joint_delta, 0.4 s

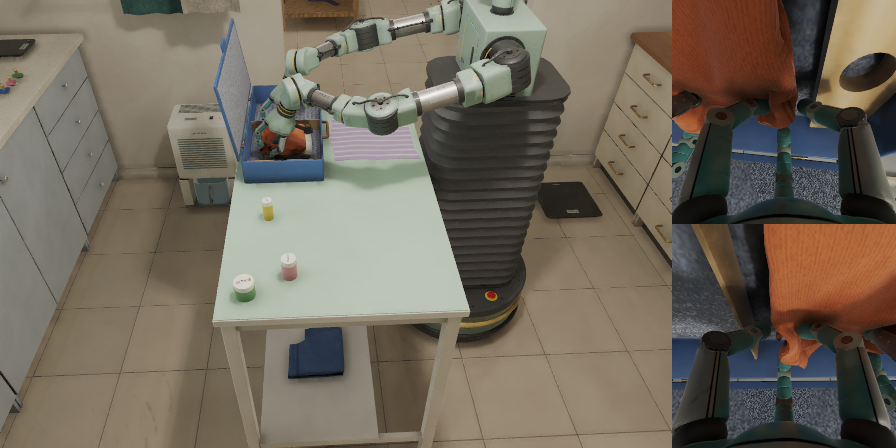R joints 78 6 -79 51 83 -85 9, 722 -43 902, 40 3 -91, 42 88 22, 36, tips 0 -26 146, 22 13 146, -22 13 146. L joints 74 13 -71 54 83 -82 -2, 730 89 899, 40 -14 -91, -37 88 -30, 36, tips 0 26 147, 22 -13 147, -23 -13 147. Torso joints 378. Base. Camera 580 1561 1855, -3 -75 -66, -100 5 -1

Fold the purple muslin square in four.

R502498501494501501495501t500499500i500500500m499500500 L501500501498501500498501t500500500i500500500m500500500 B500500500
